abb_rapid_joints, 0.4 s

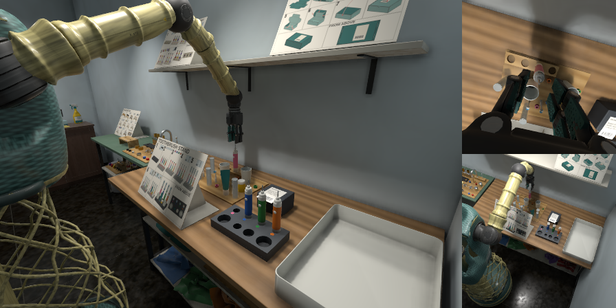R joints 116 3 8 71 -11 -46 15, 921 -192 1021, 0 0 -100, -10 -99 0, 42. Torso joints 812. Base. Camera 7 -945 1335, 72 62 -32, 65 -76 -2
MoveAbsJ [116.4,2.7,7.7,70.9,-11.5,-46.2,14.7], vmax, fine, tool0;
g_MoveTo 42.3;
Set_torso [812.0];
Set_base [0.0,0.0,0.0];

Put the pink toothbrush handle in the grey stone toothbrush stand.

MoveAbsJ [114.9,2.7,7.6,70.3,-11.5,-45.2,14.6], vmax, fine, tool0;
Set_base [0.1,0.0,0.0];
